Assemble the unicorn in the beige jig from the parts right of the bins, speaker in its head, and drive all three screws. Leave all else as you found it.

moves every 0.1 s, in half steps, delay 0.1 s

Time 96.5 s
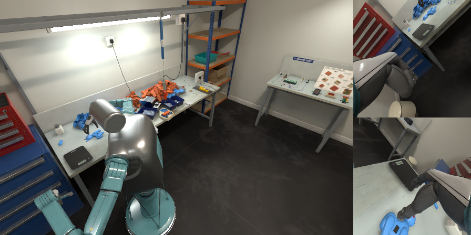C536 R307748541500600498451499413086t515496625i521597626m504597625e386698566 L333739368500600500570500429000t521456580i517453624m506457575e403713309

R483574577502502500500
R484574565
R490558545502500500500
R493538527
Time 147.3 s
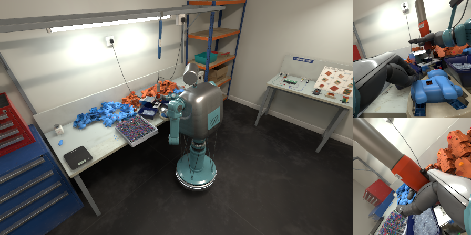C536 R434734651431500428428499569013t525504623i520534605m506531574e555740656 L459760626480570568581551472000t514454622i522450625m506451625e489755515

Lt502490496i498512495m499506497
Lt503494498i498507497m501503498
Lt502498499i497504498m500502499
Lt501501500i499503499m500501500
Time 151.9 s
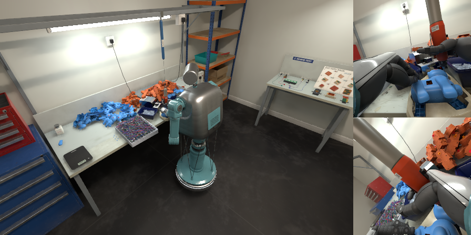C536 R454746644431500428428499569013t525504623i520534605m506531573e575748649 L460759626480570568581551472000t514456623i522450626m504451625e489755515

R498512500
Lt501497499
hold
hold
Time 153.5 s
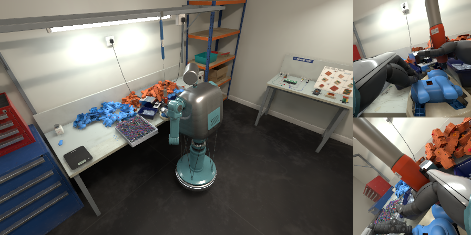C536 R454747644431502428428499569011t526504623i519531582m506531573e575748649 L460759626480570569581551472000t514456623i522450626m504451625e489755515

hold
hold
Rt499500500i501504495
Ri501505495
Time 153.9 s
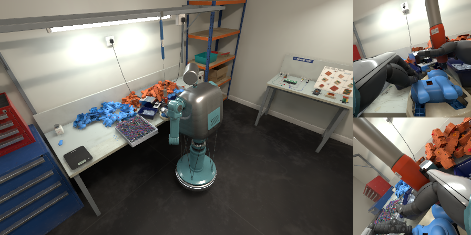C536 R454747644431502428428499569011t526504623i519531577m506531573e575748649 L460759626480570569581551472000t514456623i522450626m504451625e489755515

hold
hold
hold
hold
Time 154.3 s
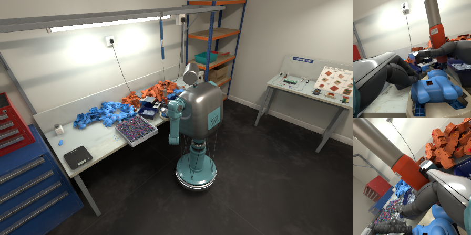C536 R454747644431502428428499569013t525504623i519533577m506532574e575748649 L460759626480570569581551472000t514456623i522450626m504451625e489755515

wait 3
Ri500499509
Ri501500510
Ri501502511m500503491
Ri501503511
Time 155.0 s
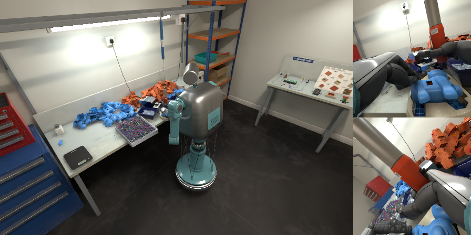C536 R454747644431502428428499569012t525504623i520533588m506532574e575748649 L460759626480570569581551472000t514456623i522450626m504451625e489755515

Ri500502509
Ri499500507
Ri499499506
Ri499499506
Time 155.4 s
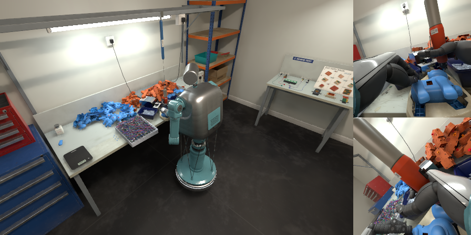C536 R454747644431501428428499569013t525504623i520534598m506531574e575748649 L460759626480570569581551472000t514456623i522450626m504451625e489755515

Ri500500506
Ri500501505
hold
hold
R502480500
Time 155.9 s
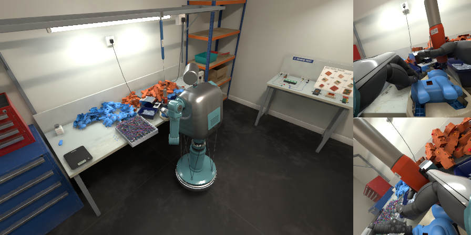C536 R454747644431501428428499569013t525504623i519535606m506531574e575748649 L460759626480570569581551472000t514456623i522450626m504451625e489755515

R502454500
R500444500
R500458500
R500476500e500468542
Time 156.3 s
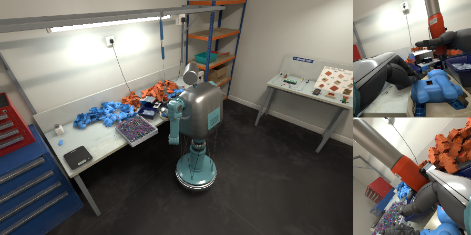C536 R454739644431501428428500569014t525504623i519535606m506531574e576743657 L460759626480570568581551472000t514456623i522450626m504451625e489755515

R500490500e500482522
Re500496504
hold
hold
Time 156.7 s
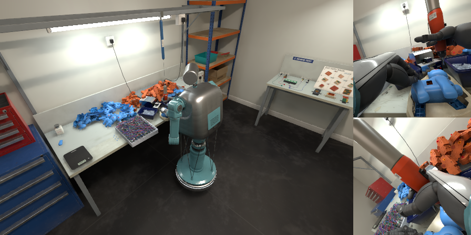C536 R454737644431500428428500569014t525504623i519535606m506531574e576738663 L460759626480570568581551472000t514456623i522450626m504451625e489755515

R469494511
R440486522
R421486529
R421494529
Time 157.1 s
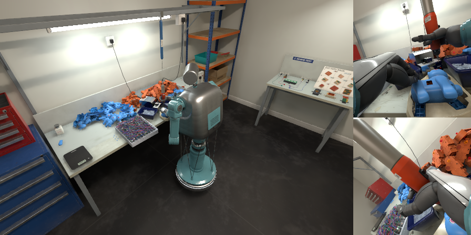C536 R443734648431500428428500569014t525504623i519535606m506531574e566739660 L459759626480570568581551472000t514456623i522450626m504451625e489755515

R438500522t501500500
R458504514
R481504508
R494502503
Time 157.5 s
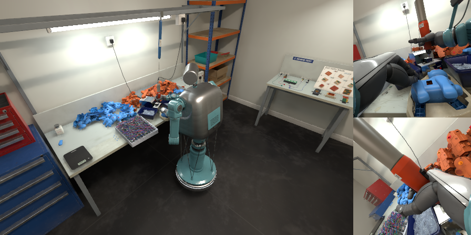C536 R434734651431500428428499569014t525504623i519535606m506531574e555740656 L460759626480570568581551472000t514456623i522450626m504451625e489755515

hold
hold
hold
hold
R502514504498500500500
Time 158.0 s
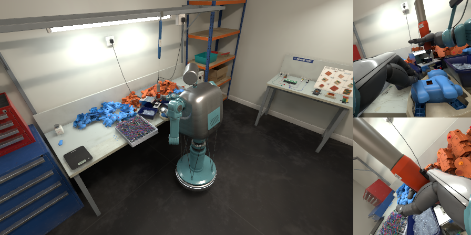C536 R434734651431500428428499569014t525504623i519535606m506531574e555739656 L460759626480570568581551472000t514456623i522450626m504451625e489755515

R501526506
R502528504
R500518502
R500510500
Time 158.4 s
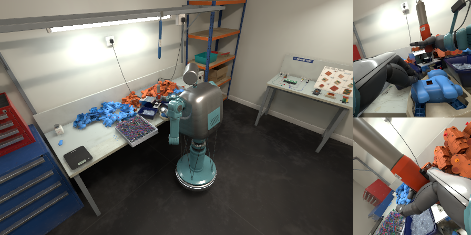C536 R434738652431500428428500569014t525504623i519535606m506531574e555742653 L460759626480570568581551472000t514456623i522450626m504451625e489755515

R498504500
hold
hold
hold
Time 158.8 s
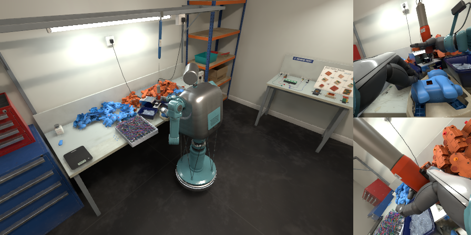C536 R434739652431500428428500569014t526504623i519535606m506531574e555742652 L460759626480570568581551472000t514456623i522450626m504451625e489755515

hold
R508484497
R519470488
R539472474
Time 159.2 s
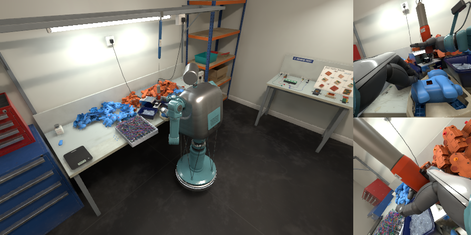C536 R435737651431500428428500569014t526504623i519535606m506531574e557741655 L459759626480570568581551472000t514456623i522450626m504451625e489755515

R558492459500500500500
R567500452e569492531
R565500452
R563498454
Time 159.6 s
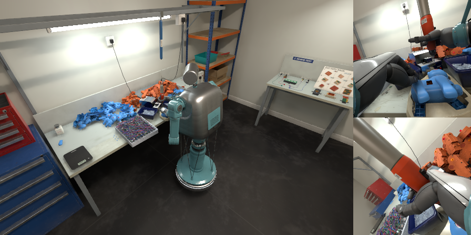C536 R446735644430500428428500570014t526504623i519535606m506531574e568739661 L460759626480570568581551472000t514456623i522450626m504451625e489755515

R567500454t499500500
R573500451
R567504454
R545508468
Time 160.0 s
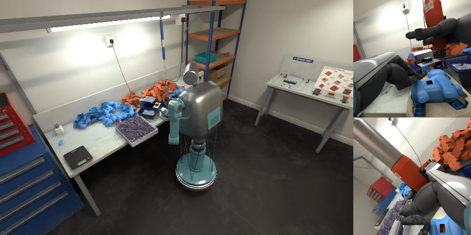C536 R460735634430500428428500570014t525504623i519535606m506531574e582748648 L460759626480570568581551472000t514456623i522450626m504451625e489755515

R522510482
R507508493
hold
hold
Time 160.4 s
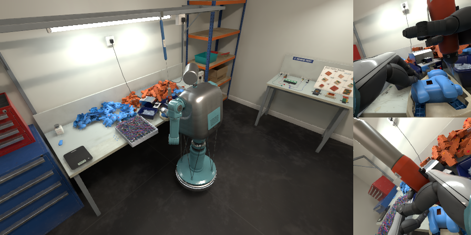C536 R467736629431500428428500569014t525504623i519535606m506531574e589749645 L460759626480570568581551472000t514456623i522450626m504451625e489755515

hold
hold
hold
hold
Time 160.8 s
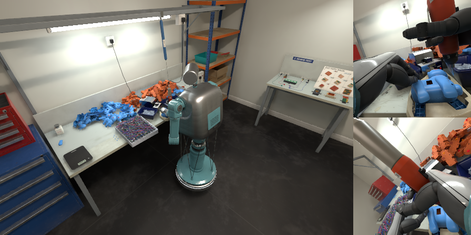C536 R467737629431500428428500569014t525504623i519535606m506531574e589749645 L460759626480570568581551472000t514456623i522450626m504451625e489755515

hold
hold
R496498504
R476496516
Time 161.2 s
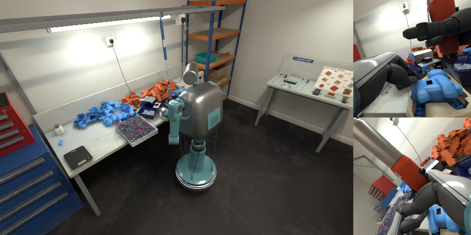C536 R467737629431500428428500569014t525504623i519535606m506531574e589749645 L460759626480570568581551472000t514456623i522450626m504451625e489755515

R451492531500500502500
R431492546
R423492551
R429494546502500500500
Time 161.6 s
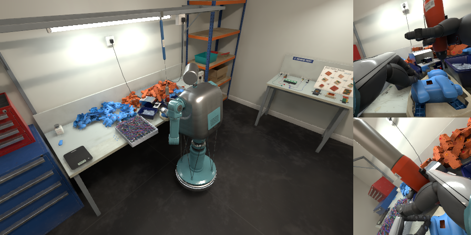C536 R458735635431499428428500569014t525504623i519535606m506531574e580746652 L460759626480570568581551472000t514456623i522450626m504451625e489755515

R440496536e441436573
R444500535e437408588
R442504543t501500500
R437506550
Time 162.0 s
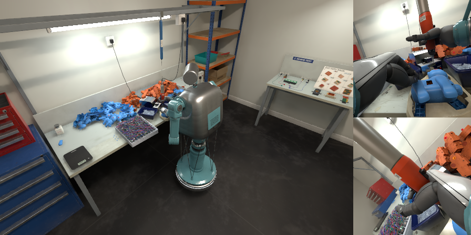C536 R444734643431499427427499569014t525504623i519535606m506531574e566732668 L460759626480570568581551472000t514456623i522450626m504451625e489755515

R448504537
R466504521
R485504511
hold
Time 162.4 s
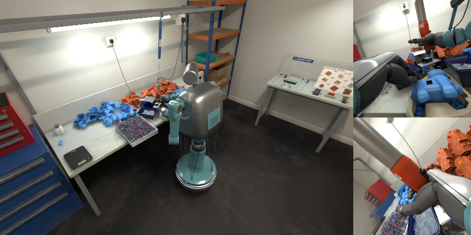C536 R433734651431499428428499569014t525504623i519535606m506531574e552717675 L460759626480570568581551472000t514456623i522450626m504451625e489755515

Rt499500500
hold
hold
hold
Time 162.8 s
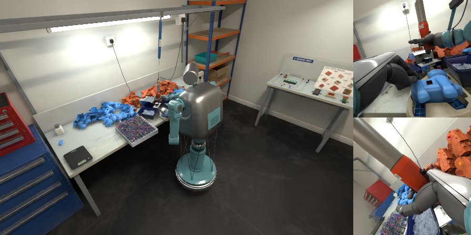C536 R433734651431499428428499569014t525504623i519535606m506531574e552717675 L460759626480570568581551472000t514456623i522450626m504451625e489755515

hold
hold
hold
R498502500
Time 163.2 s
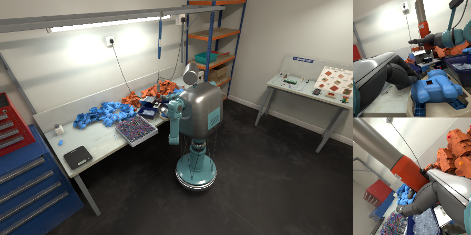C536 R433734651431499428428499569014t525504623i519535606m506531574e552717675 L460759626480570568581551472000t514456623i522450626m504451625e489755515

R500512500
R504522502500500498500
R504524502
R500518502
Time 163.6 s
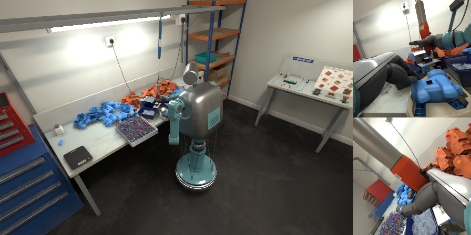C536 R434737651431500428428499569014t525504623i519535606m506531574e552717675 L460759626480570568581551472000t514456623i522450626m504451625e489755515

R498510500
hold
R500502500
hold
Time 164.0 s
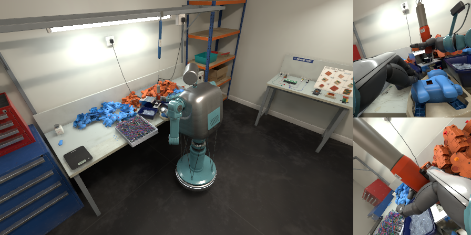C536 R434739652431500428428499569014t525504623i519535606m506531574e551718674 L460759626480570568581551472000t514456623i522450626m504451625e489755515

hold
hold
R500490500
R500480500
R498476500
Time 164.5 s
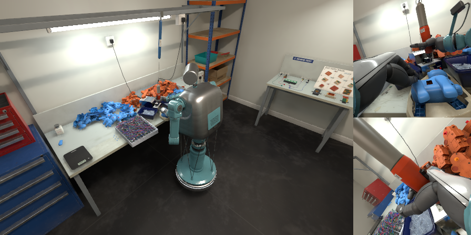C536 R434738652431500428428500569014t525504623i519535606m506531574e552718675 L460759626480570568581551472000t514456623i522450626m504451625e489755515

R498484500
hold
hold
hold
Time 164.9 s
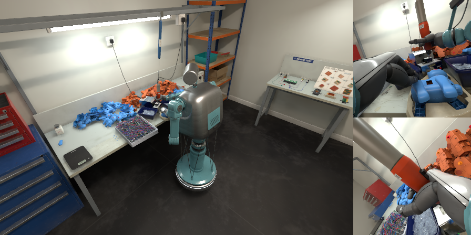C536 R434735651431500428428500569014t525504623i519535606m506531574e552717675 L460759626480570568581551472000t514456623i522450626m504451625e489755515

hold
hold
R524502484
R547502468
R554500465t501500500e567564476
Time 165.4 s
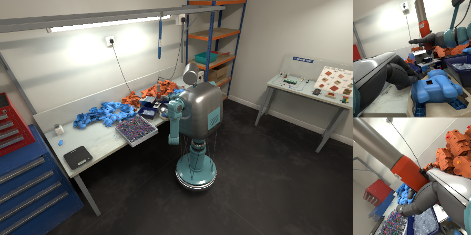C536 R437735649431500428428500569014t525504623i519535606m506531574e555719675 L459760626480570568581551472000t514456623i522450626m504451625e489755515

R548496464e560574456
R543498466e555590427
R549498467e554586417
R562502462e564568420
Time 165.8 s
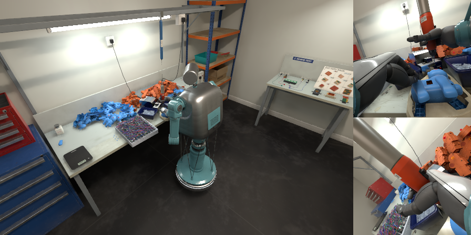C536 R449735641431500428428500569014t525504623i519535606m506531574e571740660 L460760626480570568581551472000t514456623i522450626m504451625e489755515

R573500453
R575500449
R564502456
R541508472
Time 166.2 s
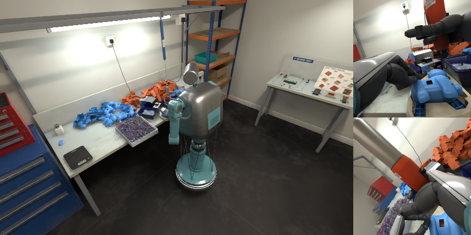C536 R463735632430500428428500570014t525504623i519535606m506531574e583748649 L460759626480570568581551472000t514456623i522450626m504451625e489755515

R519510486
R507506493
hold
hold
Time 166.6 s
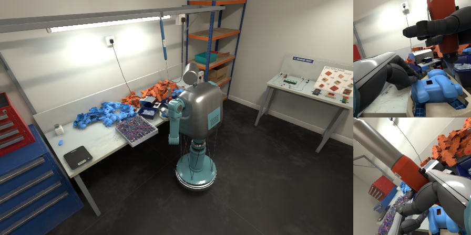C536 R467736629431500428428500569014t525504623i519535606m506531574e589749645 L460759626480570568581551472000t514456623i522450626m504451625e489755515

hold
hold
hold
R494514499
